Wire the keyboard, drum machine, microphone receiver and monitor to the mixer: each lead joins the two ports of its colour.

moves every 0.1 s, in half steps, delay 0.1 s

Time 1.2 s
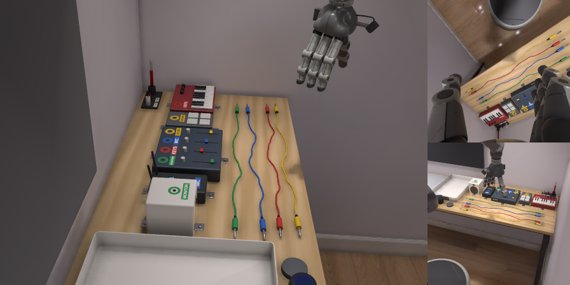C532 R580615532500600500436500423152t500408676i530590678m500590678r470590678e624492463

hold
Ri500503499r500503499
Ri500513494r500513494
Ri500520490r500520490
Ri500527483r500527483
Ri500521485r500521485
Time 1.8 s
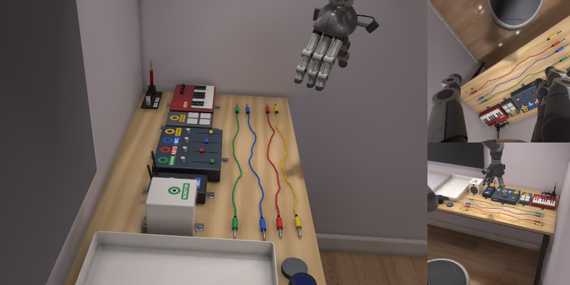C532 R580615532500600500436500423152t500407676i530615665m500590678r470615665e624492463

Ri500513489r500513489
Ri500507494r500507494
hold
Rt500501500m500499500
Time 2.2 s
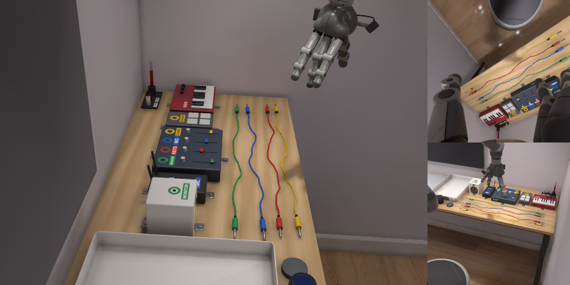C532 R580615532500600500436500423152t500407676i530625657m500590678r470625657e624492463

R496504495t500509500m500491500
R490512488t500512500m500488500
R490512488t500511499m500489499
Rt500509499m500490499
Rt500507500m500489500
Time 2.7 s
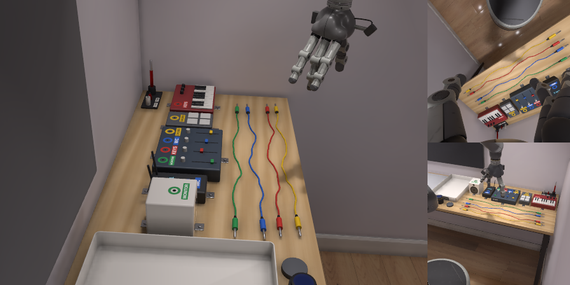C532 R578617531500600500436500423133t500420676i530625657m500576678r470625657e624492463

Rt500507500m500488500
Rt500507500m500488500
Rt500507500m500488500
Rt500508500m500488500
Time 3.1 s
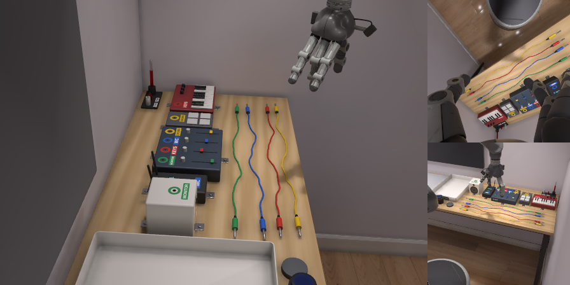C532 R578617531500600500436500423108t500429676i530625657m500560678r470625657e624492463

Rt500508499m500488500
R498502499t500509500m500488497
R496504498501502498500t500509500m500488491
R496504495504502497500t500510500m500487485
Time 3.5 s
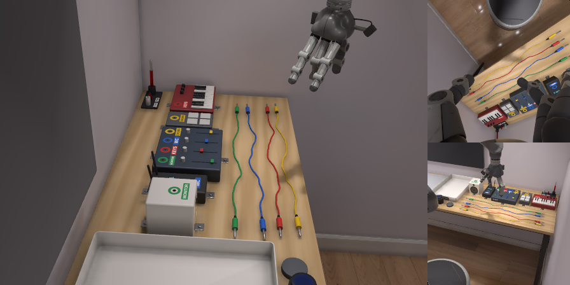C532 R578617530501600500436501423082t500438676i530625657m500544674r470625657e623492463

R494504494504502497500t500510500m500488486
R493506496504502497500t500510500m500489491
R490508497505504496500t500510495m500490496
R489508494507504495500t500512489m500494499
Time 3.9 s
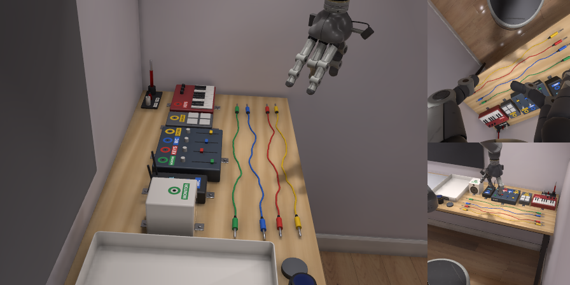C532 R577618530503600503435504424059t500448676i530625657m500531661r470625657e621492462

R486508492507504495500t500512485m500495500
R485508490506504497500t500513486
R484512492508504498500t500510491
R482512491509504496500t500507496
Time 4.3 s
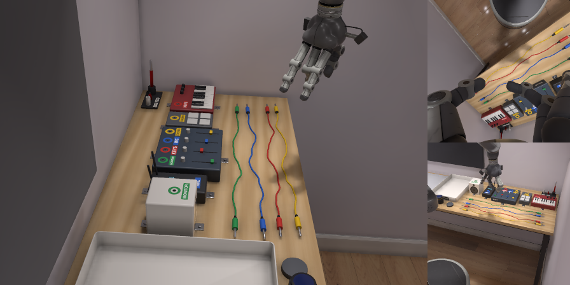C532 R574620528506599508432510427036t500465660i530625657m500525660r470625657e619492461

R479510489511504497500t500505500
R475510487513504498500t500505501
R474510486513504498500t500499500i500499501m500498499r500499501
R472512485512504499500t500500499i500496504m500494498r500496504
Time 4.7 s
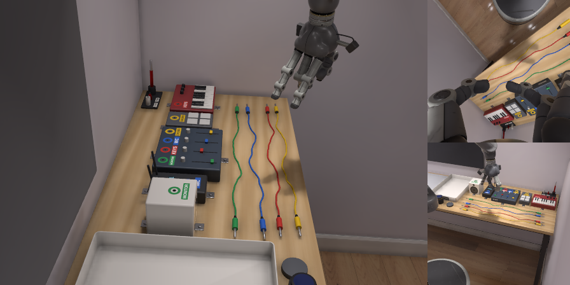C532 R569623526509598517430518431029t500471658i530625657m500524660r470625657e615493458

R470512484513504500500t500501500i500500501m500498500r500500501
R467510480513504500500t500505499i500497503m500496498r500497503
R464510478514502503500t500503501i500501499m500504501r500501499
R460512477515502506500i500502498r500502498
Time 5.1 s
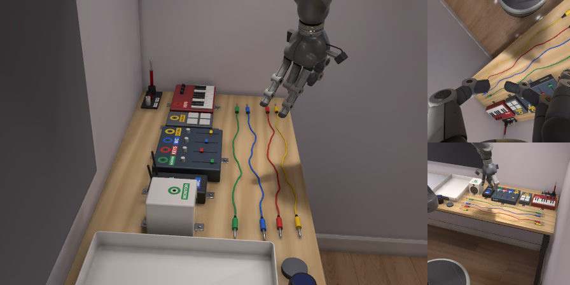C532 R561625522509596526428524435024t500473657i530622659m500520659r470622659e610494454

R459510471515502506500
R458510468514502508500
R453510466513500509500i500503497r500503497
R453510461512500511500
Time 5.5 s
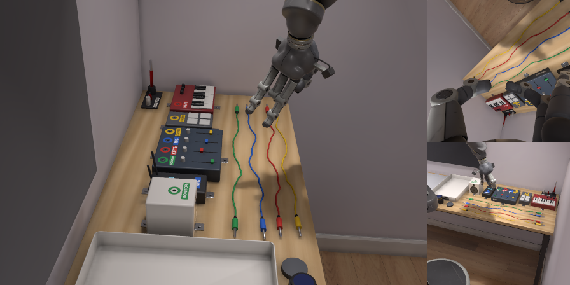C532 R552628516505593536426528439027t500474658i530623659m500524660r470623659e605494449

R453510457511500513500
R451510451510498512500
R449510448509498514500
R449512443507498517500
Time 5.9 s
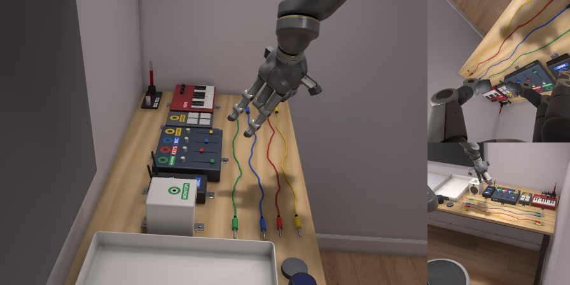C532 R539630504495589545423525441027t500474658i530622659m500524660r470622659e601495441

R452510438504498518500
R454510433502496517500
R457512427502496517500
R459514424500496518500
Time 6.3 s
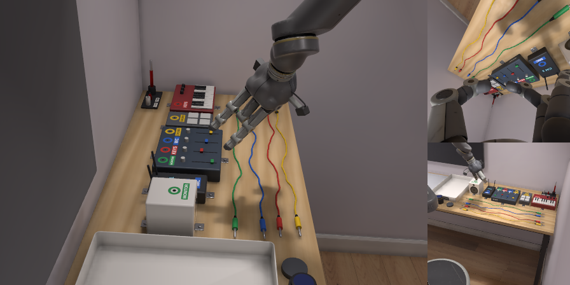C532 R529632491484587546422517440027t500474658i530622659m500524660r470622659e598496432

R462512418496494516500
R466512414494494515500
R470514412493492517500
R472514408492490514500
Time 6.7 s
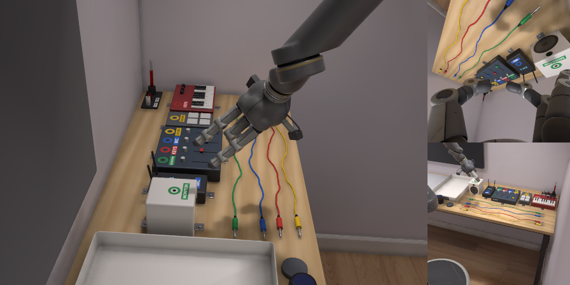C532 R521635473471585543423506437027t500474658i530622659m500524660r470622659e597497421

R474512404490486510500e504502463
R474508400490478510500e509500466
R476506392490464506500
R481504390493454501500
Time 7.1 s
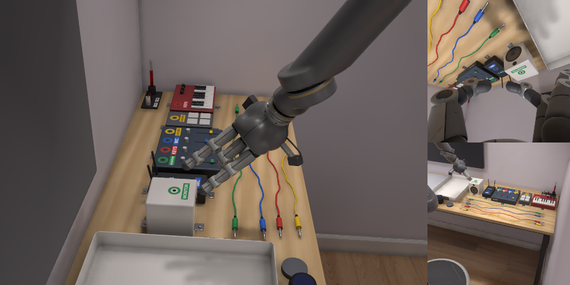C532 R514638450458585532433495426027t500474658i530622659m500524660r470622659e598498413

R489500401495448497500
R498500415497446494500e516496483
R505498428500444491500e515496485
R515498433503442490500e514494491
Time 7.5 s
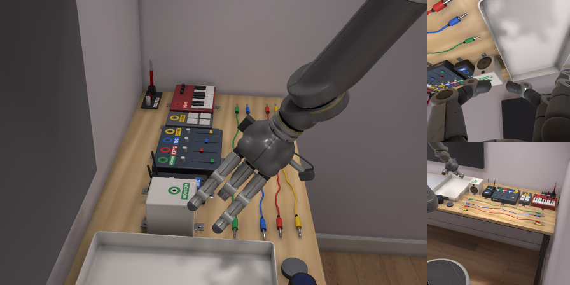C532 R513638426453588509472495404027t500474658i530622659m500524660r470622659e602497408

R521498443504444488500e513494498
R526500455505448487500e512494499
R531502462507450488500
R536500467508450486500
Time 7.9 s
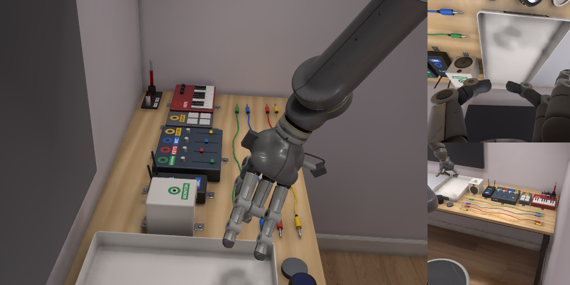C532 R518638416459591496509500400027t500474658i530622659m500524660r470622659e605496408

R540502476508454486500
R540502485508458486500e508496502
R540502492508460484500e507496504
R540500497510462485500e507496499
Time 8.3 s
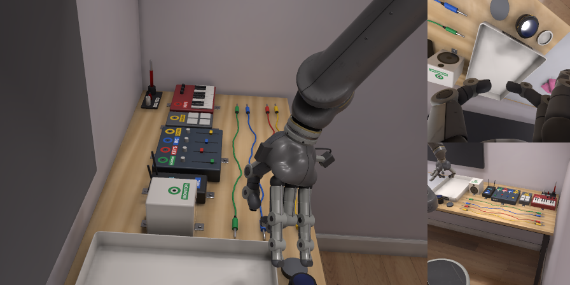C532 R527639411472595490543503410027t500474658i530622659m500524660r470622659e607495407

R539500498509466487500e508496498
R538500502508468486500e505498498
R535500507509470487500e505498498
R533498511509474487500
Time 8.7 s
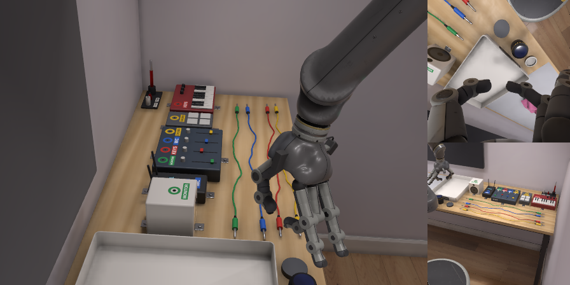C532 R537639411486599492568504427027t500474658i530622659m500524660r470622659e609494407

R531498510508476489500
R526498511508478489500
R523498512507482490500
R519498510506486492500
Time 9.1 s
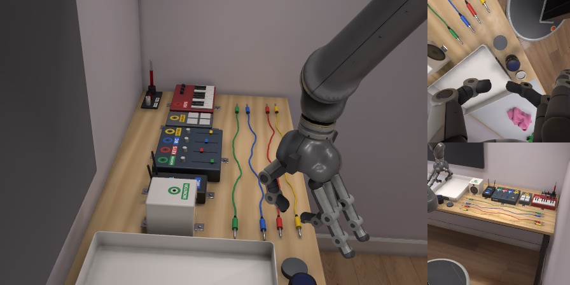C532 R543638414494600496579502439027t500474658i530622659m500524660r470622659e610494407

R516496508506488494500
R511496508505490496500
R510498507503492495500
R507500504502496496500e497500505
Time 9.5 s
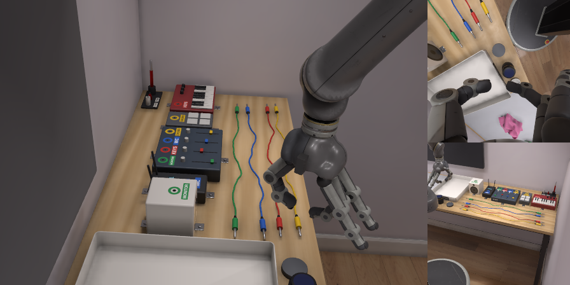C532 R547638416499600499585500447027t500474658i530622659m500524660r470622659e611493406

hold
hold
hold
B500500498
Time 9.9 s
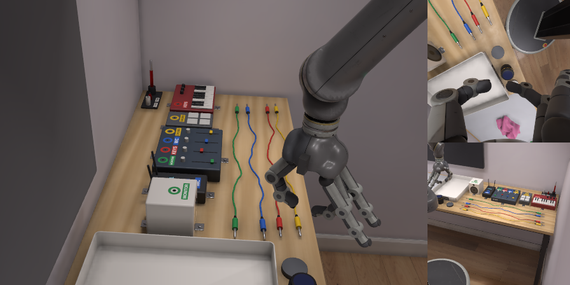C532 R547638416500600500585500447027t500474658i530622659m500524660r470622659e610493407

B500500492
B501500481
B501500470
R500500504 B502500460
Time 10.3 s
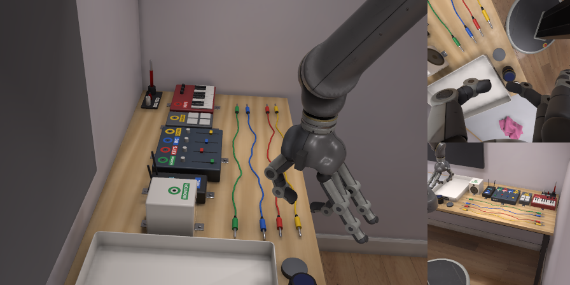C532 R547638422500600500582500443027t500474658i530622659m500524660r470622659e610493410

B502500451
B502500443
B502500436
B503500431
